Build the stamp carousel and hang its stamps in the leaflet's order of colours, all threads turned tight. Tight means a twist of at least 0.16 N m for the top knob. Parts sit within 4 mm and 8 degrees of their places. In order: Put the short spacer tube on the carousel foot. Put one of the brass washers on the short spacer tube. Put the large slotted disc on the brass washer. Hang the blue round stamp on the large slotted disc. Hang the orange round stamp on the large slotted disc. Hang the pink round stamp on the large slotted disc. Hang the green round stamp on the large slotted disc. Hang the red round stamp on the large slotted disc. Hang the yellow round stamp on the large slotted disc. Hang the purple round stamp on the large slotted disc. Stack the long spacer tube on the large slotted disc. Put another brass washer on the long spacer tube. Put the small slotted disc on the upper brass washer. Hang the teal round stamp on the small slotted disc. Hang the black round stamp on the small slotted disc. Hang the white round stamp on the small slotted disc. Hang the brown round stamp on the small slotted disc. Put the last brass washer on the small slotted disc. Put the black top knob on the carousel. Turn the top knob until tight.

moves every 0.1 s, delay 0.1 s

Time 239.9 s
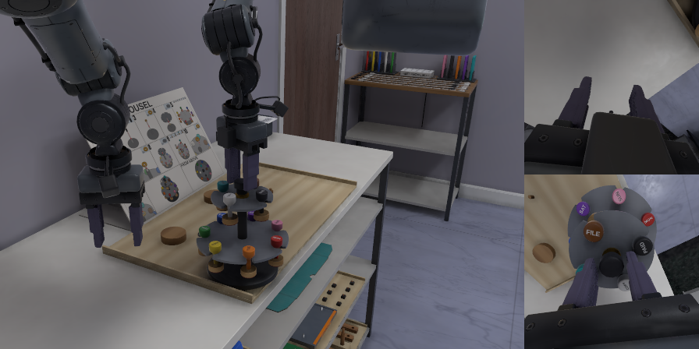C523 R491599473500600501574500432039e491497538 L440608432500600500600500508053e446497372

R500500500500449500500
R500500500500449500500
R500500500500449500500
R500500500500449500500e497485491
R500500499500449500500
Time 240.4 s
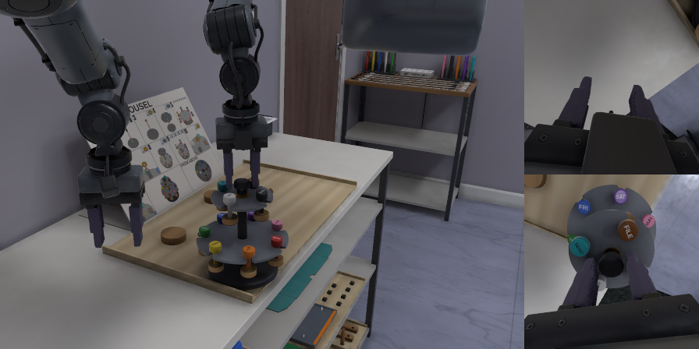C523 R491599473500600500598500522039e490491536 L440608432500600500600500508053e446497372

R500500500500449500500
R500500500500449500500
R500499501500449500500e498485491
R500499500500449500500
R500500500500448499500e498485490
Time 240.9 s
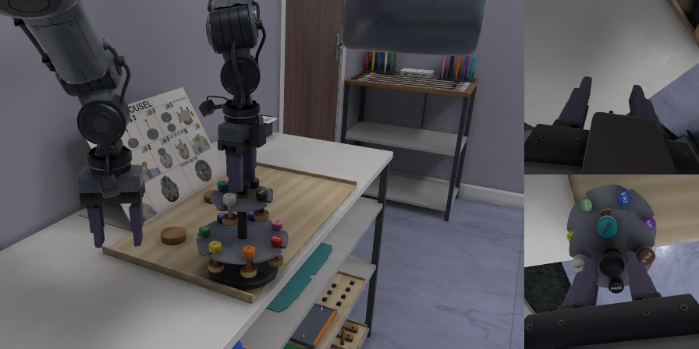C523 R491599473500600500537500593039e488484531 L440608432500600500600500508053e446498372

R500500500500449499500
R499500500500449500500e498484487
R500500500499449500500e499490491
R500499500499449500500e501502504
R500500500500448500500
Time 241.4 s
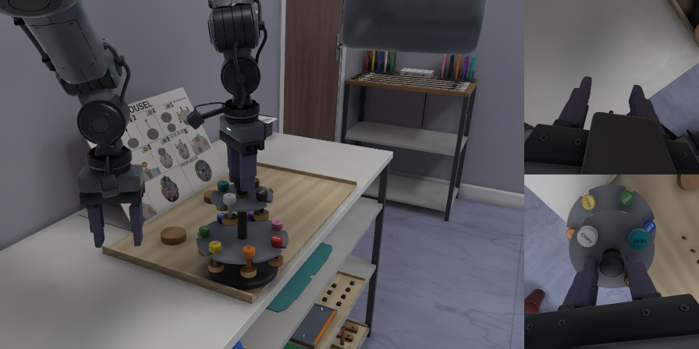C523 R491599473500600500435500576039e487477526 L440608432500600500600500508053e446497372

R501500500500449500500e500499499
R500499500500449500500e500500501
R500500500500449500500e500502502
R500500500500449500500e500500500
R500500500500449499500e500497498
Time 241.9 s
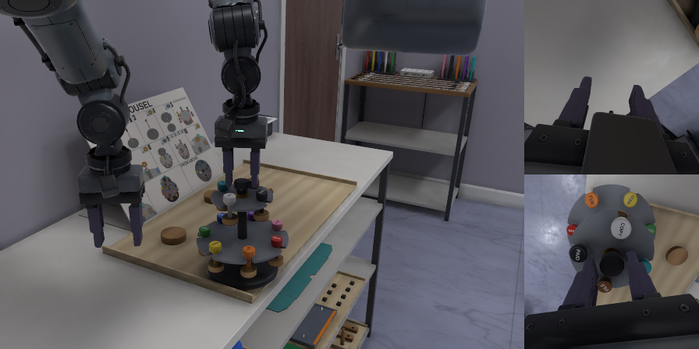C523 R491599473500600500400500499039e487477526 L440608432500600500600500508053e446497372

R500500500500449499500e500500501
R500500500500453500500
R500500500500459500500
R500500500500472500500
R500500500500488500500
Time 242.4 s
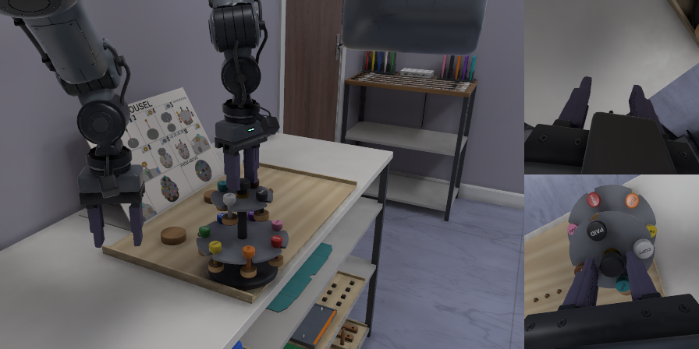C523 R491599473500600500443500418039e487474523 L440608432500600500600500508053e446497372

hold
R500500500500500500461
hold
hold
hold
hold
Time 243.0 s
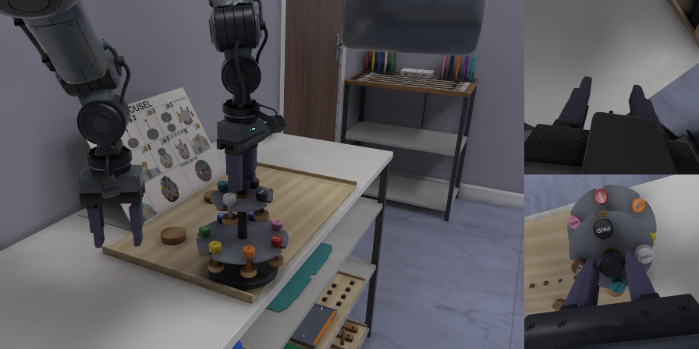C523 R491599473500600500448500415031e487474523 L440608432500600500600500508053e446497372

hold
hold
R500500500500510500500
R500500500500526500500
R500500500500540500500
R500500500500548500500
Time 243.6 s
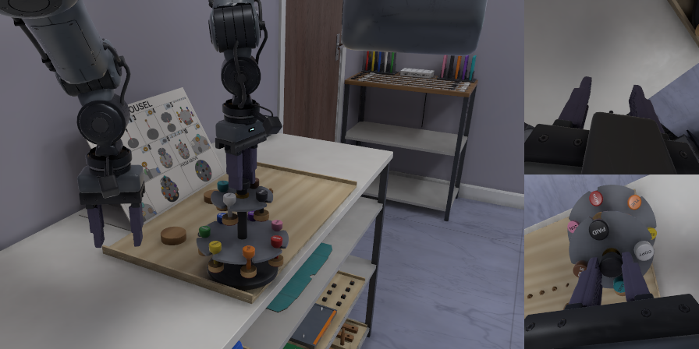C523 R491599473500600500433501426029e487476525 L440608432500600500600500508053e446497372

R500500500500552500500
R500500500500554500500
R500500500500554500500
R500500500500554500500
R500500500500554501500e502513508
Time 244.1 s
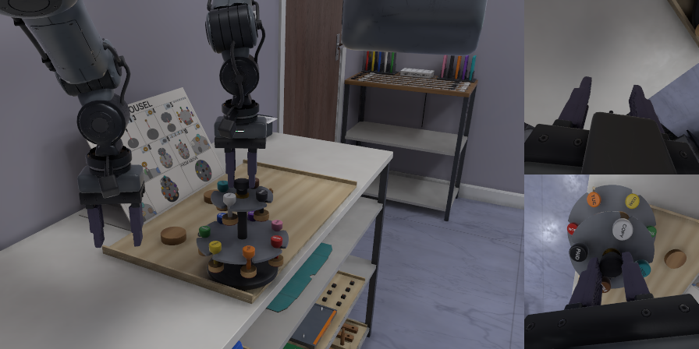C523 R491599473501600500401501514029e488484532 L440608432500600500600500508053e446497372

R501500500500554500500
R501500500500554500500
R501500500501554500500
R501500500501554500500e502511504
R501500500501554500500
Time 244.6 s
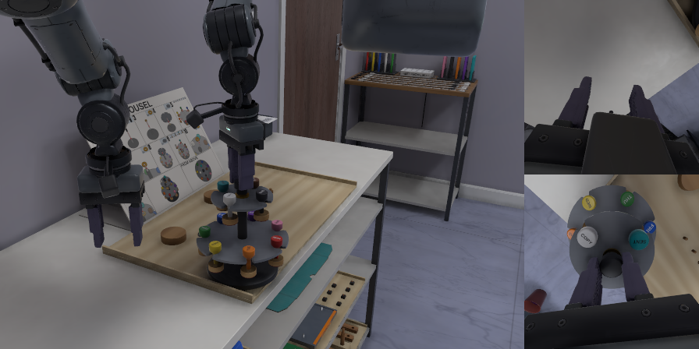C523 R491599473500600500461500592029e490493537 L440608432500600500600500508053e446497372

R501500500501554500500
R501500500501554500500
R501500499501554500500
R501500499500554500500e501505500
R501500499500554500500e498495497
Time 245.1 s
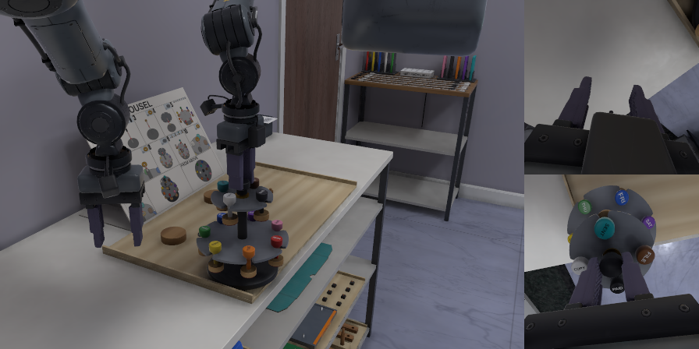C523 R491599473500600500559500581029e492500540 L440608432500600500600500508053e446497372

R501500499500554499500
R501500499500549499500e499498498
R501500499500543500500e498495497
R501500499500529500500
R500500499500512499500
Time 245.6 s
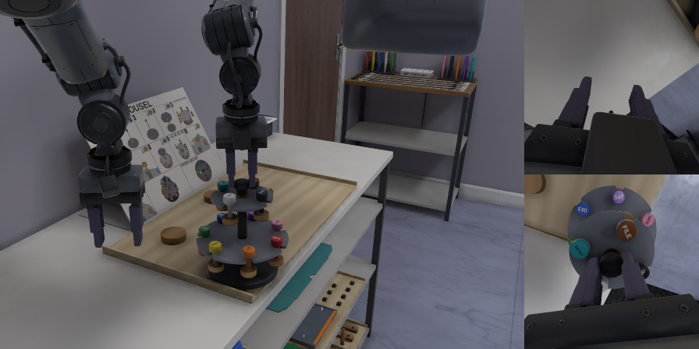C523 R491599473500600500600500494029e492499540 L440608432500600500600500508053e446497372

hold
hold
R500500499500501500500
R500500499500505500500
R500500499499510500500
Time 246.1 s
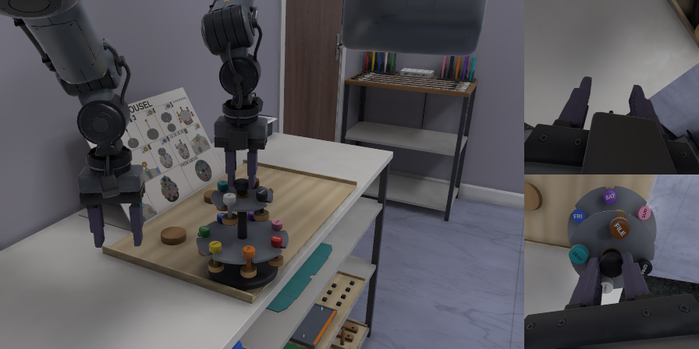C523 R491599473500600501599500487029e492500540 L440608433500600500600500508053e446497372

R500500499499515500500
R500500499500518500500
R500500499500518500500e499498498
R500500499500518500500e497490498
R500500499500518500500
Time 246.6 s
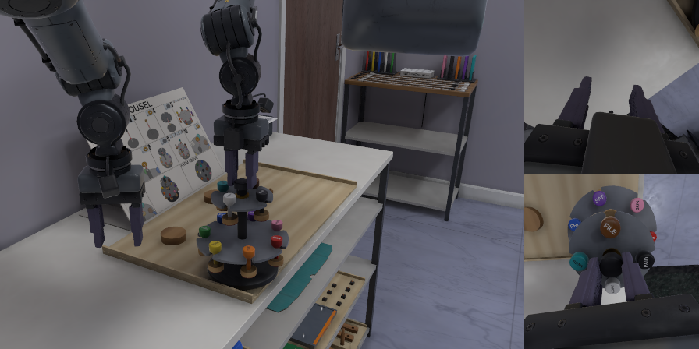C523 R491599473500600500592500461029e492500540 L440608433500600500600500508053e446497372

R500500499500518500500e500500501
R500500499499519500500
R500500499500519500500
R500500499500519500500
R500500499499518500500
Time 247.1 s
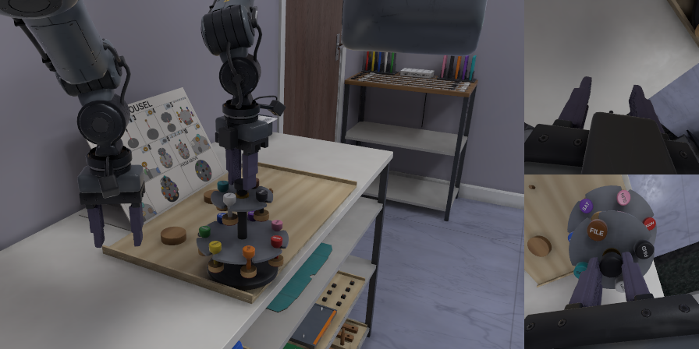C523 R491599473500600501573500432029e492500540 L440608433500600500600500508053e446497372

R500500499500513500500
R500500499500507500500
R500500499499505500500
R500500499500505500500
R500500499500505500500
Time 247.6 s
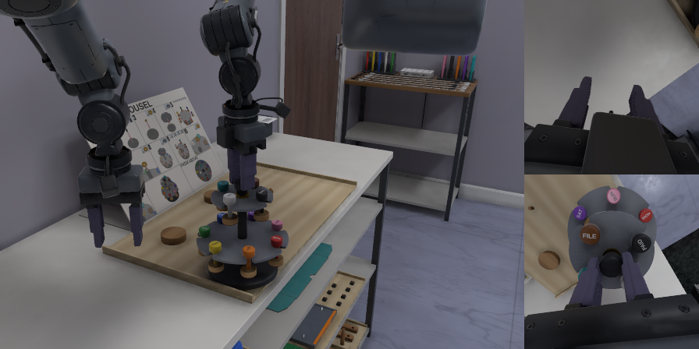C523 R491599473500600500557500418029e493502540 L440608433500600500600500508053e446497372

R500500499499505500500e500498500
hold
R500500500500499500500
hold
hold
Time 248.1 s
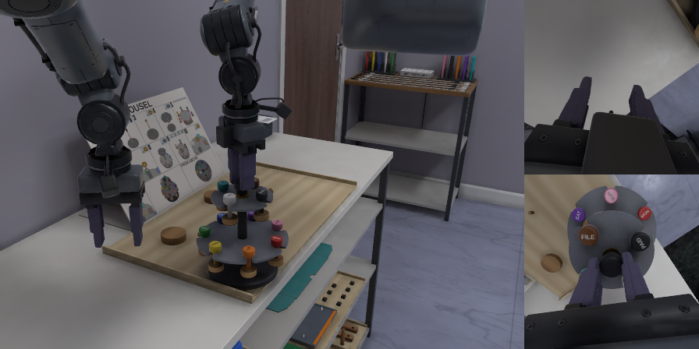C523 R491599473500600500555500416029e493501540 L440608432500600500600500508053e446497372

hold
hold
R500500500500500500510
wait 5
R500499500
R500494500
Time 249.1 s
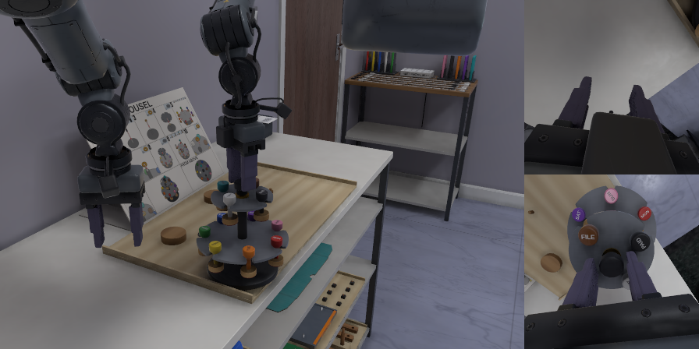C523 R491599473500600500555500416039e493501540 L440608432500600500600500508053e446497372

R501487501e498486499
R503480504e498476503
R508474509e500469506
R515474519e505465514
R521476526e512470524
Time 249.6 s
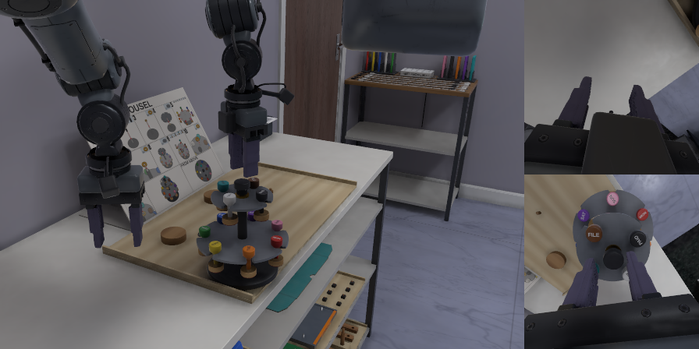C523 R493591475500600500555500416039e492492542 L440609432500600500600500508053e446498372

R521478526e515479526
R519482522e514485522
R512487515
R507494509
R503498504
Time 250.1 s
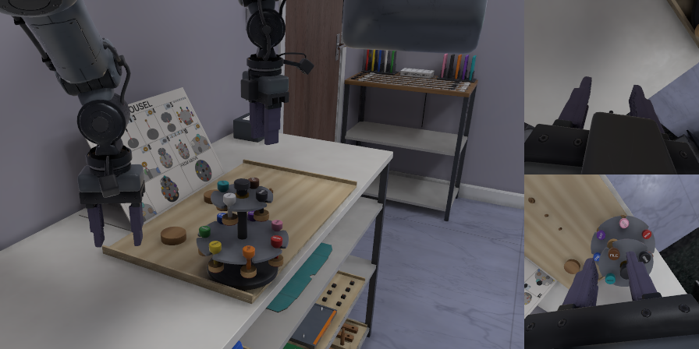C523 R503579488500600500555500416039e499480555 L440608433500600500600500508053e446497372

R501499501
hold
hold
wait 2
R500500499
hold
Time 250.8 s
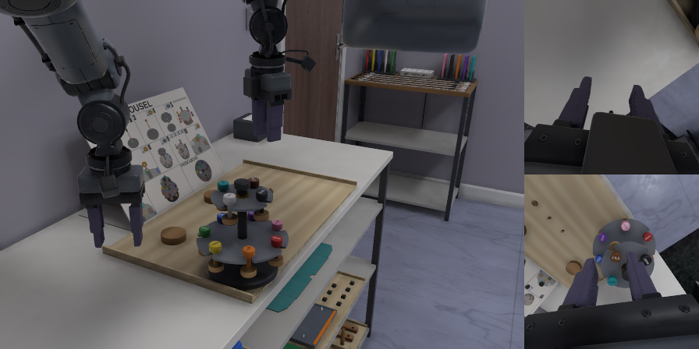C523 R503579488500600500555500416039e499480555 L440608432500600500600500508053e446497372

hold
hold
hold
hold
hold
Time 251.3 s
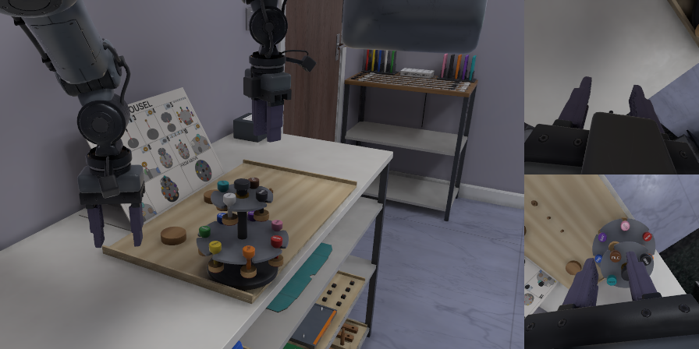C523 R503579488500600500555500416039e499480555 L440608432500600500600500508053e446497372

hold
hold
hold
hold
hold
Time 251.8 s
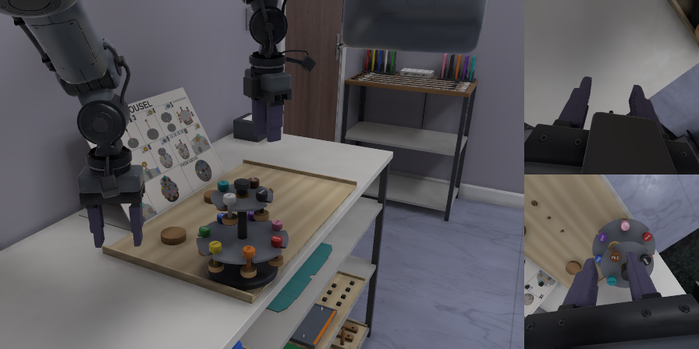C523 R503579488500600500555500416039e499480555 L440608432500600500600500508053e446497372

done
